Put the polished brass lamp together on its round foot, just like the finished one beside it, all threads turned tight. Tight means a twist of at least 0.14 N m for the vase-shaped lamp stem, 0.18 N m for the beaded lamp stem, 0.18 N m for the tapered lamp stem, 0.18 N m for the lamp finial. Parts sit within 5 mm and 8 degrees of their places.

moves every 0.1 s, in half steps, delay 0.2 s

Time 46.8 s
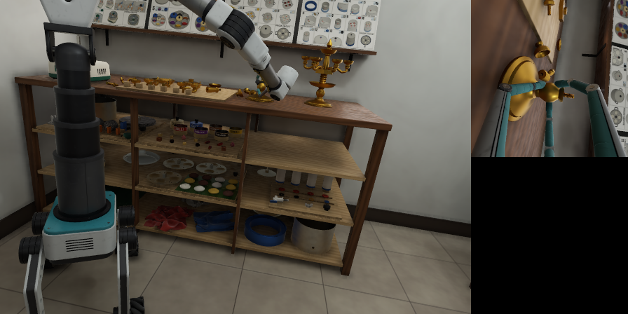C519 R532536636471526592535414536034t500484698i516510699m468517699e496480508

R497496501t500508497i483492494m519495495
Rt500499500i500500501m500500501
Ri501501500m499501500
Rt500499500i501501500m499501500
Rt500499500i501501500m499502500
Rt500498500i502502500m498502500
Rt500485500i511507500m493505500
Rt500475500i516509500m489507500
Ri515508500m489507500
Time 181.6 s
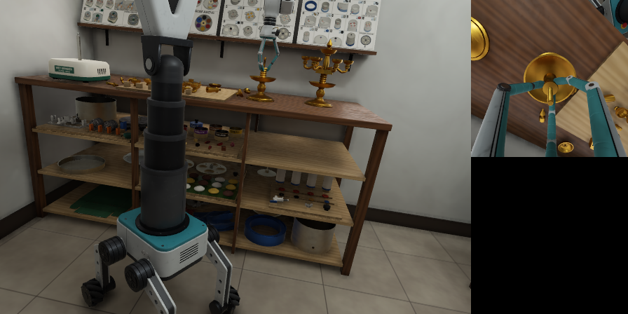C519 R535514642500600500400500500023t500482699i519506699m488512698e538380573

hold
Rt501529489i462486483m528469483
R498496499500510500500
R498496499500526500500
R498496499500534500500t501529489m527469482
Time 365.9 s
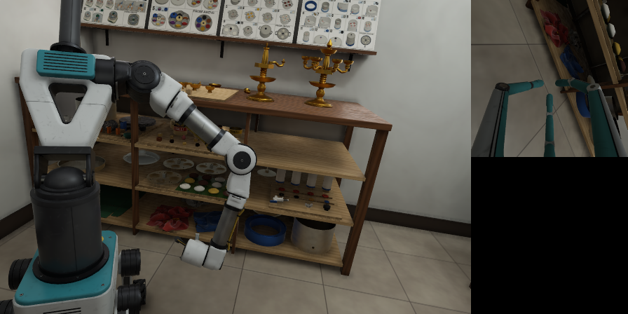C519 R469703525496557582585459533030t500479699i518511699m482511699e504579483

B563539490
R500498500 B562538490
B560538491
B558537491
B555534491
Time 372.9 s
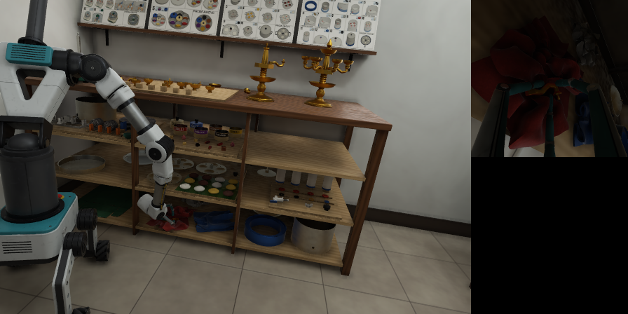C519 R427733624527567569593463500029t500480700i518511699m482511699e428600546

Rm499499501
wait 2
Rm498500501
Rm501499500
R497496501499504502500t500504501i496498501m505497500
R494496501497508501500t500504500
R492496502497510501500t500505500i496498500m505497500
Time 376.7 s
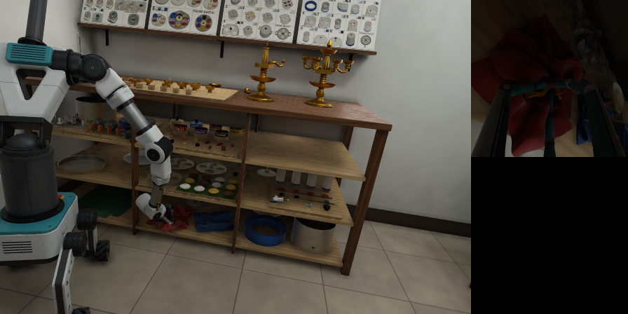C519 R426733624529568567593464497020t500485699i515508699m485508699e427602546

Rt500496501i499499499m499501500
R498500499t500503500i493496498m506498499
Rt500508498i488493496m511495496
Rt500509498i488493496m513493496
Ri493496498m508495498
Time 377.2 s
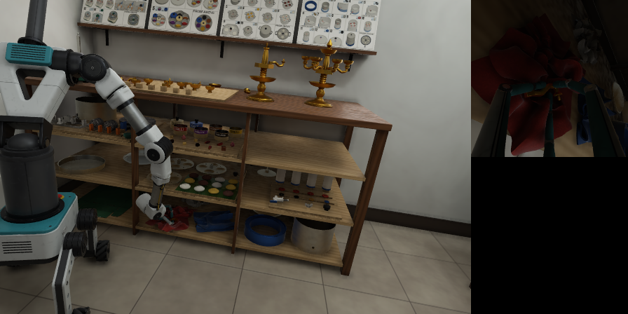C519 R426734624529569567593464497011t500487698i509505697m489507698e426602546

Rt500504499i499499500m505496499
Rt500508498i494496498m510493497
R500500500t500511496i490494496m513491494
Rt500507498i494497498m509493497
R500502500t500508498i493496498m508492497
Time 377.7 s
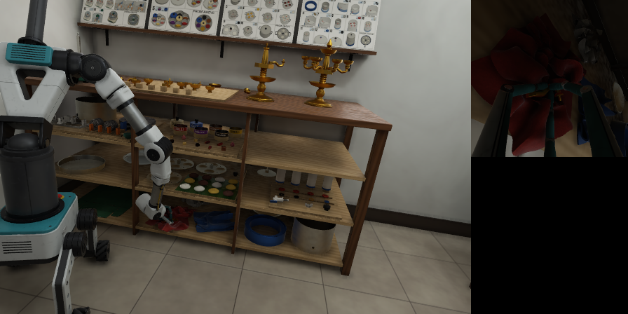C519 R426734624529569567593464497004t500490698i504502696m493508697e426602546

R501502498t500510497i491495497m509491496
Rt500511496i489494496m511489495
hold
Rm511489495
hold
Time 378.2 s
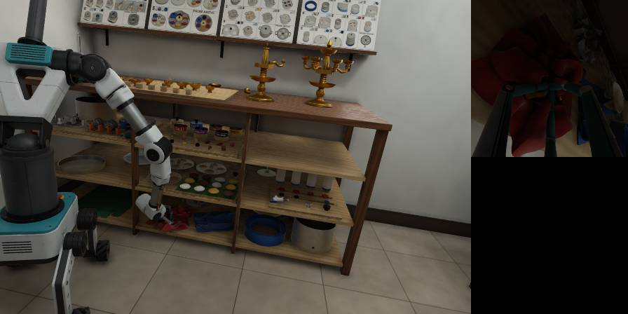C519 R426734624529568567593464497003t500490698i504502696m494508698e426602546

hold
hold
hold
hold
hold
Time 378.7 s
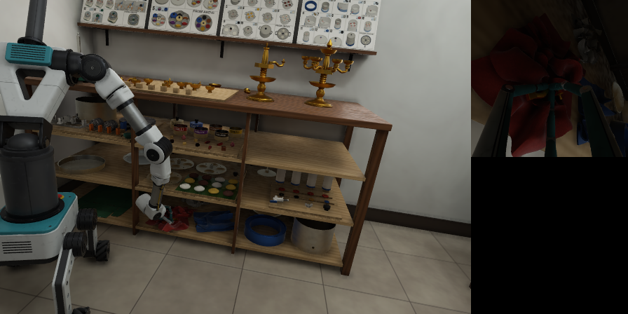C519 R426734624529568567593463497003t500491697i504502696m494508698e426602546

hold
R498500499
R498498499
R499496497
R499492497500500500500
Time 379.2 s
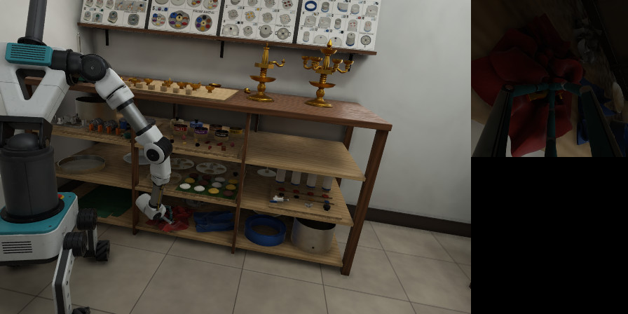C519 R426734624529568567593463497002t500491697i504501696m495508698e426602546

R499490494504500498500
R497488493507500497500
R495488492509500497500t500510497m509490495
R497486493509500497500t500506499i495498498m504494497
R498484492509500497500t500499502i501502503m498498502
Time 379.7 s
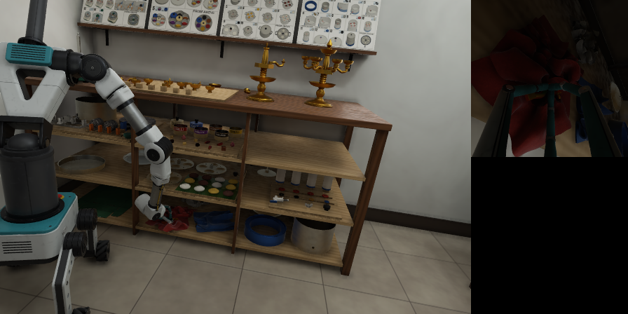C519 R426732623530566569593462496000t500493697i502500696m496505697e426602545

R497486491509500497500t500500502
R497488491t500501502
R497492493504500498500t500504501i497499501m503498501
Rt500505500i496498500m504497500
Rt500507499m505497500
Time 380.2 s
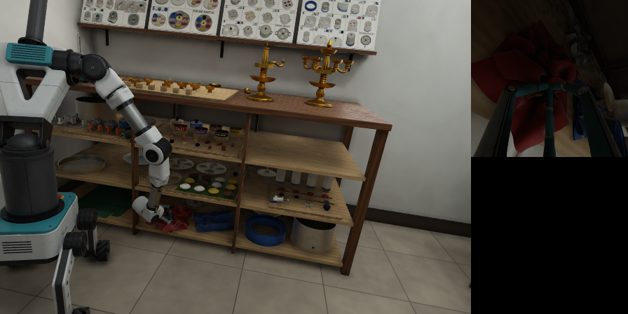C519 R425730622531561572592461494000t500493700i504503700m493504700e426602543

Rt500501499i501500499m502499499
R502496504497502501500t500495499i505503499m497502499
R505496508493502503500t500489499i510505499m492504499
R507496512491504503500t500489500i510506500m490505500
R504496512490504505500m493504500
R504496512490504505500t500497500
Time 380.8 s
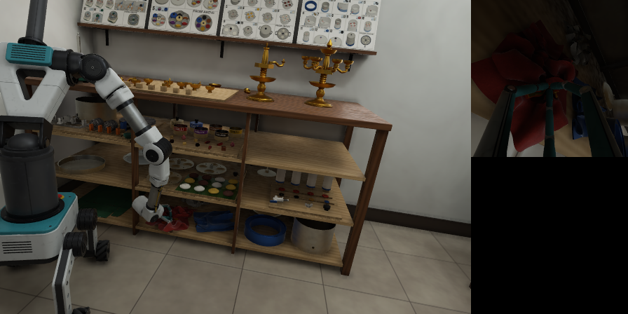C519 R426730623531564570592461494017t500484700i513508700m487507700e427601544

R506494513490504505500i501500500
R505496510
R503498507496502502500
R499502502
R500504500
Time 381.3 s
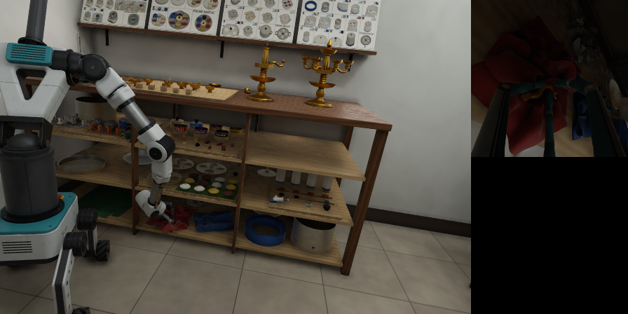C519 R427730625531569565593464494023t500482700i516509700m484509700e429599545

R500504500
R500506500
R498506499
R499508497
R498506499
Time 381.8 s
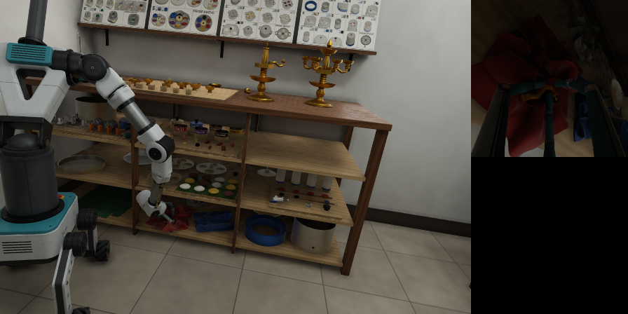C519 R427732625531570565593464494023t500482699i516509700m484509700e428600545

R500506500t500499500
R500504500
R500504500
hold
R498504499t500498501m498500500
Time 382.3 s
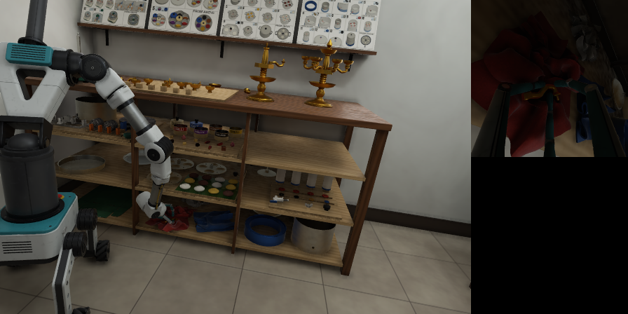C519 R427733625531569565593464494022t500482699i516509700m486509699e427601546

R500496500
Rt500497501m497499500
Rt500496501
hold
Rt500497501
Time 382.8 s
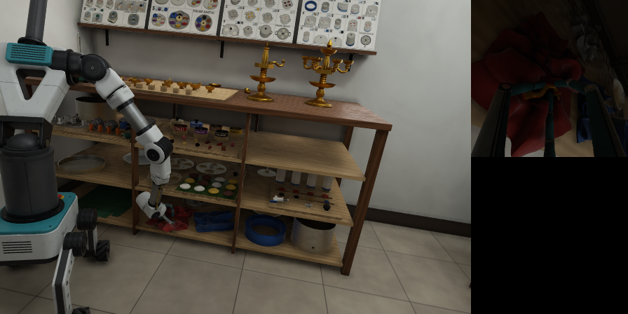C519 R427733625531570565593464494023t500482699i516509700m484508699e427601546

Rt500497501
R497498501500502500500m498501501
R495498504501506498500t500497501
R491498506501508498500
hold
R496498502500504500500t500496501m499500500
R497500501
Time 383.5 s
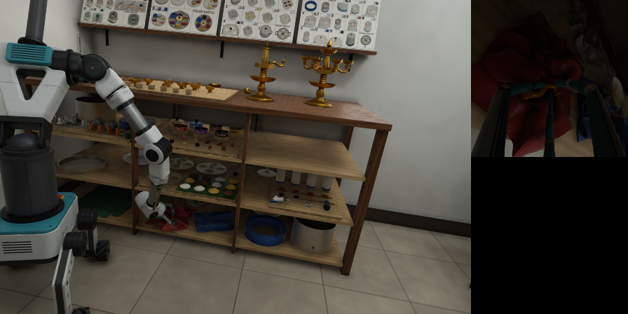C519 R426733626534569564593464490024t500482700i516509700m483510700e425602545

R497502501
R497504501
hold
Rm499499500
hold
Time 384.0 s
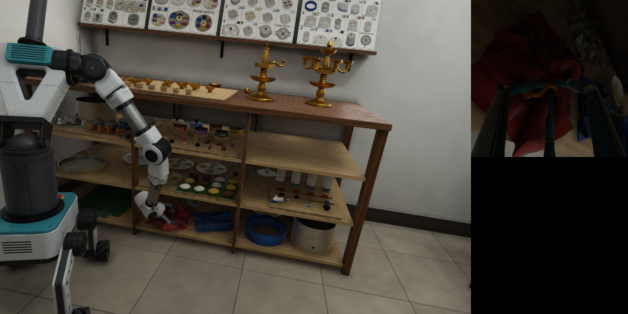C519 R426733626534569564593464490023t500483699i516509700m484510699e425603546

hold
R500504500t500502501i495497500m503497500
R500506500t500503501m504497500
Rt500504501i495497500
Rt500498500i495497499m504497500
R503504499i496498500m504497500
Rt500503499i495497498m505496498
Rt500510498i489493495m512492495
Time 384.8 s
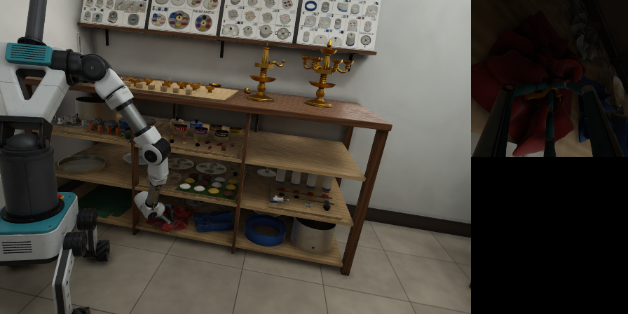C519 R426734626534569564593464490011t500488699i509505699m488508700e424603546

Rt500516495i482490491m518488491
Rt500515495i482490491m519487491
hold
hold
hold
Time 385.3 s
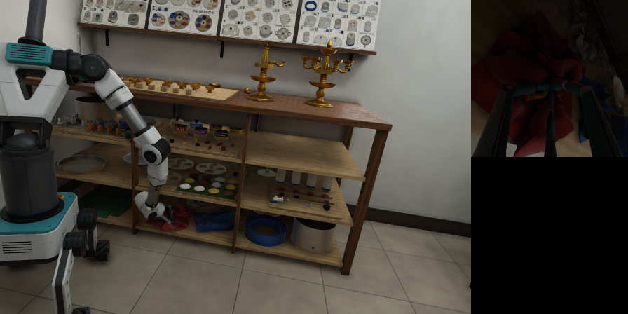C519 R426734626534569564593464490003t500492697i505502697m494509698e424604546

hold
hold
hold
R501502498t500511496i485493494m513487493
R501500498t500503499i495498498m504492497
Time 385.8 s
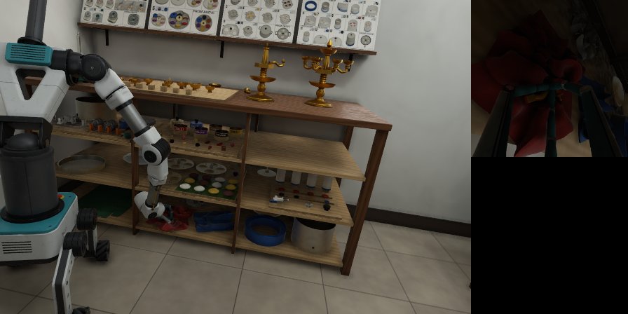C519 R426734626534569564593464490003t500492697i505502697m494509698e424604546

R501498498t500494501i505504501m495497500
R501496498t500491502i509506502m492499502
Rt500491502i510507503m490499502
R500494500t500493502i506504502m492499502
Rt500493502m495500501
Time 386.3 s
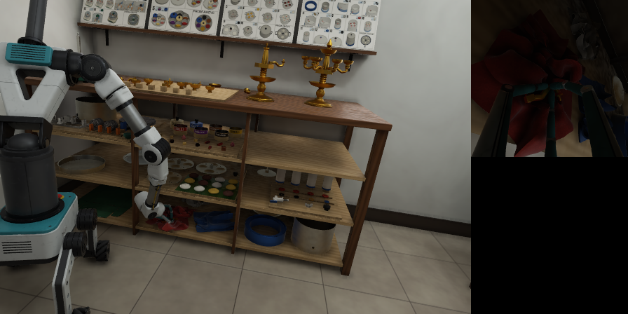C519 R426734626534569564593464490013t500488698i511506698m489508699e425603546

R498496499
R498496496498502499500t500494502
R498496496497506501500
R496498495497508501500
R496498495499508502500m499501500
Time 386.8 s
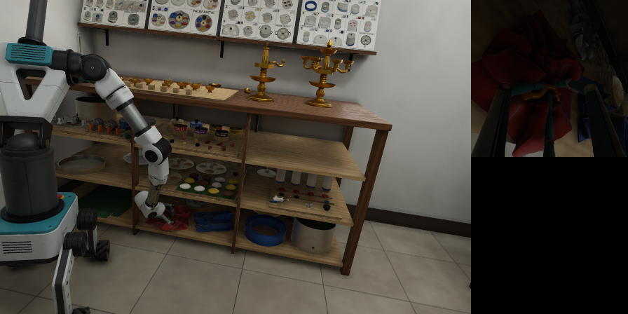C519 R426733626534570563593464490021t500483700i515508700m484508700e425603546

R497500493499508502500
R499498494499508502500
R499498494497508501500m500500501
R499498494497508501500t500497501
R498500496497510501500t500498500m500501500
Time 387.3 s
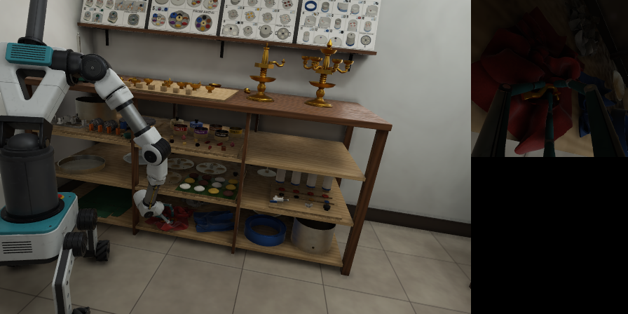C519 R426733625537571560592465484022t500482700i515508700m485508700e424603545

R498500496498510499500m500501500
R499500494498510499500
R499498494498508499500m499500500
R499500494t500499501
R499502494
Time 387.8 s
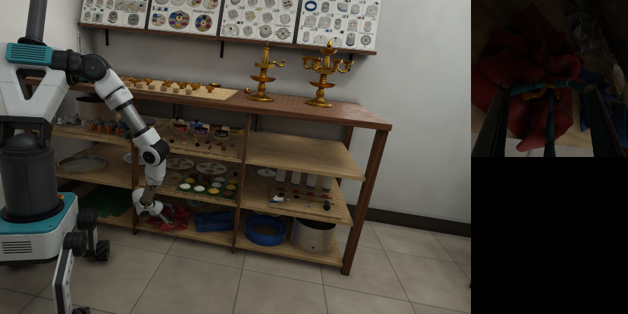C519 R426733624541572556591465478021t500482700i515508700m486509700e423604544

R499504497
hold
R502504497t500498500m498500500
R502504497
hold
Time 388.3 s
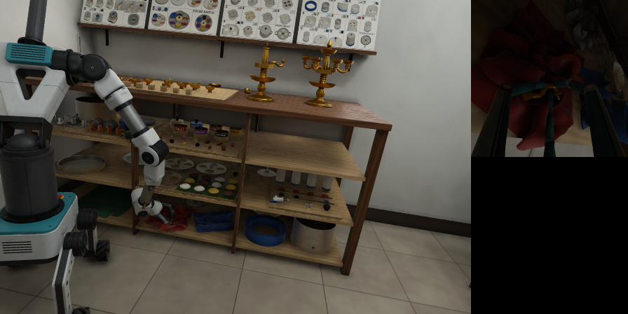C519 R425733624542572556591465477020t500484700i515508700m486509700e422605544

Rm498499500
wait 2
Rt500503501i495497500m503498500
hold
Rt500498501i495497500m504498501
Ri495497499m499500500
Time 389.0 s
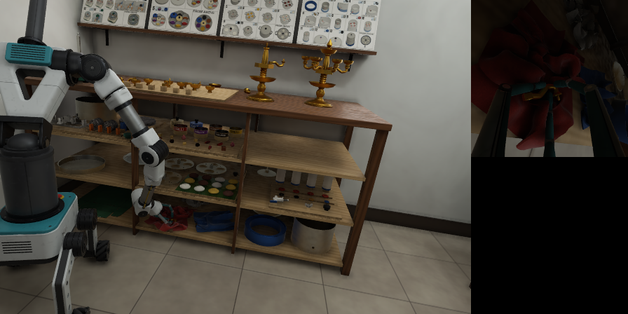C519 R425734624542572556591465477013t500488699i511506700m488507699e422605544

Ri495497500m499500500
Ri495497500
Ri496498500
R501502498t500502500i496498498m504498499
Rt500506498i491495495m510494496
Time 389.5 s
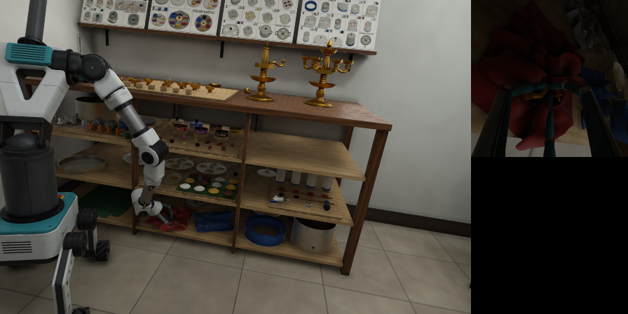C519 R426734624542572556591465477010t500486699i506503700m488507699e422605544

Ri491495496
Rt500506498i490494496m509494497
Rt500506498i489494496m509493497
Rt500507498i488493495m511492496
Rt500508497i486493494m512492495
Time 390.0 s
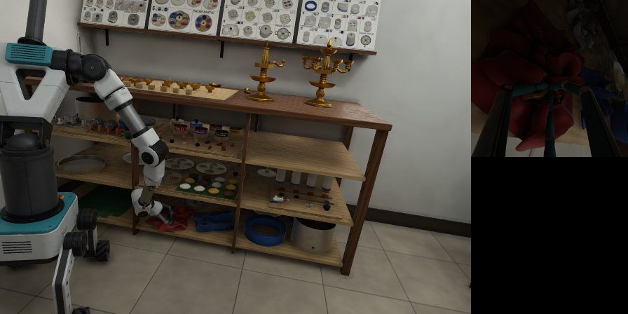C519 R426734624542572556591464477007t500489698i506503699m491507699e422605544

Rt500509497i485492493m513491494
R500502500t500510497i483492493m514490494
hold
hold
Rt500509497i483493493m514489494
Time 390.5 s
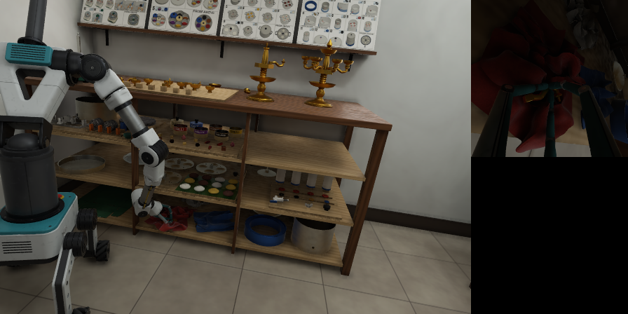C519 R426734624542572556591464477004t500491697i505500698m492508698e422605544

hold
hold
hold
hold
hold
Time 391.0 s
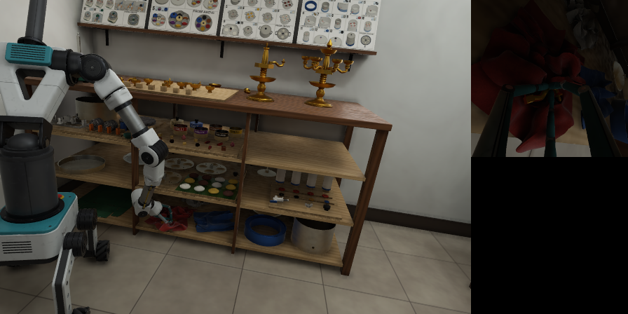C519 R426734624542572556591464477004t500491697i505500698m492508698e422605544

hold
hold
R501500498
hold
R499500497500504500500
R498500496500508500500
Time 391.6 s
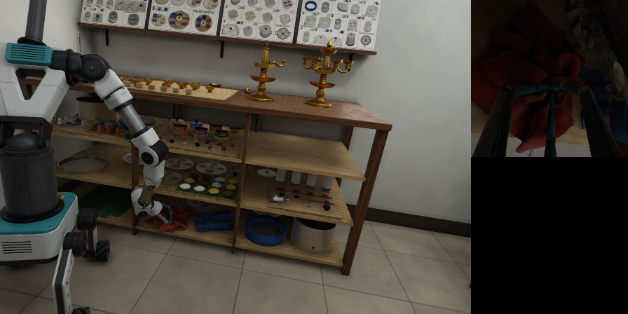C519 R426734624542572556591464477003t500491697i505500698m493508698e422605544

R498500496502512501500t500503499i490497496m507493497
R497502493503514499500t500502500i492498497m505493498
R495502492503516499500
R495502492501516498500
R495502492501516498500
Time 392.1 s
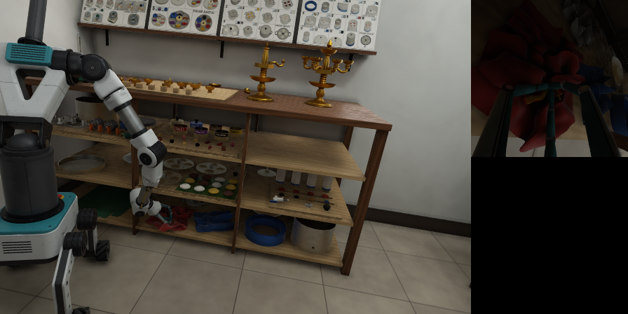C519 R425734623547571553588465470004t500491698i505500698m494508698e420607544

R495502492501516498500
R495502492501516498500
R495502492501512498500
R497502493501508498500
hold
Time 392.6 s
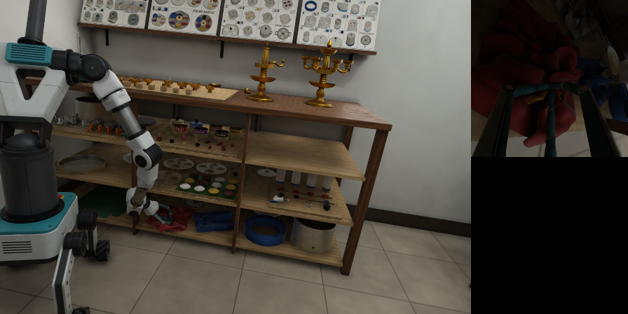C519 R425734622553570548584464459003t500491698i505500698m494508698e416609543

hold
hold
R500498500500500500500
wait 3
R500496500
hold
hold
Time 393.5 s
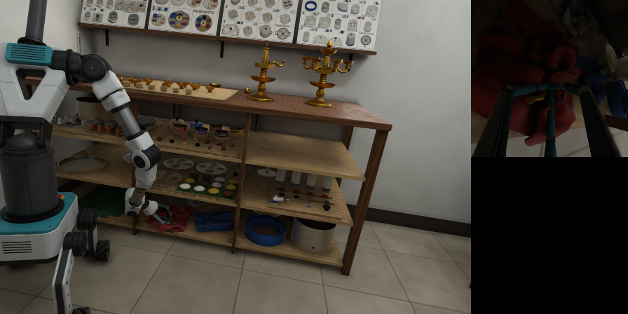C519 R425733622554569548583464458003t500490698i504500698m494507698e415610543

hold
Rt500504499i492497498m505494498
R499500497t500503499i494498498m504494498
R499502494t500498500i502503500m498498500
R499504494497500501500t500493501i510508501m492501501
Rt500491501i513509501m489503501
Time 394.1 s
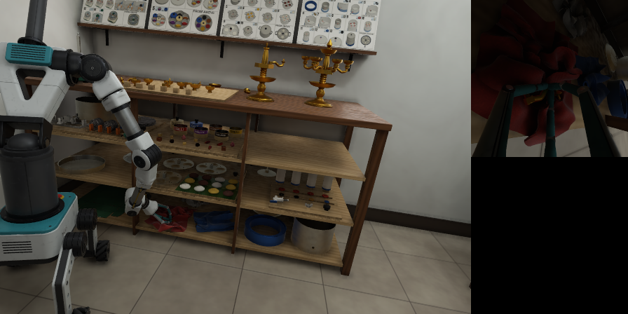C519 R425733622554569548583464458003t500490698i504501698m494507698e415610543

Rt500491501m488503501
R498498499500500500500t500492502m490502501
Rt500492502m492501501
Rt500492502
Rt500492502m496500501
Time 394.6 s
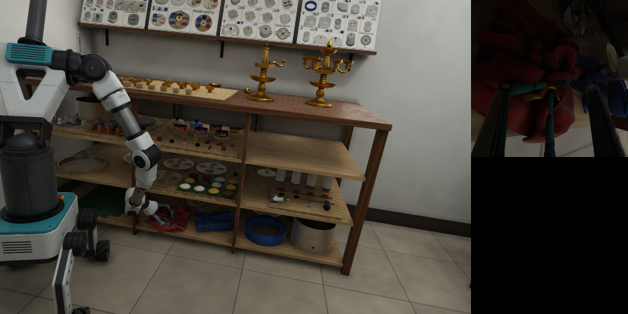C519 R425734621554570547583463458023t500484698i516509699m483510699e415610543

R498498499t500492502
Rt500495502i499500500m498500501
R498498499t500503499i494496498m506497498
Rt500507498i490494497m511494497
R498498499
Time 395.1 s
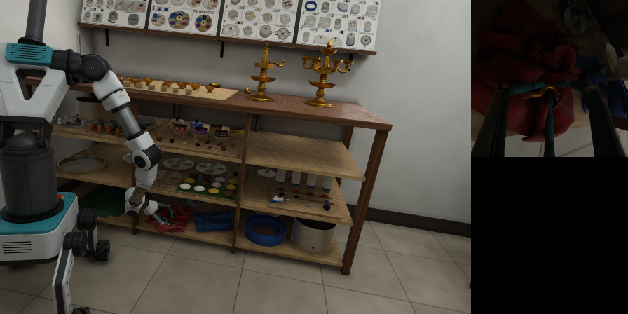C519 R425733621554570547583464458024t500483699i515509699m482510699e415609543

Rt500498501i503502501m497501501
R500494500t500497502i506504503m495503502
hold
hold
hold
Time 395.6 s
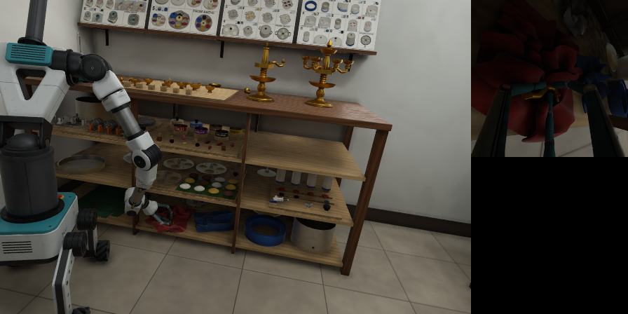C519 R425733621554570547583464458019t500485699i514508699m485509699e416609543

R500494500503500499500
R501488498503496499500i500499500
R502486494505488496500
R503484492508480491500
R502484489515472488500
R503484488520468484500t500497500i503502500m498501500
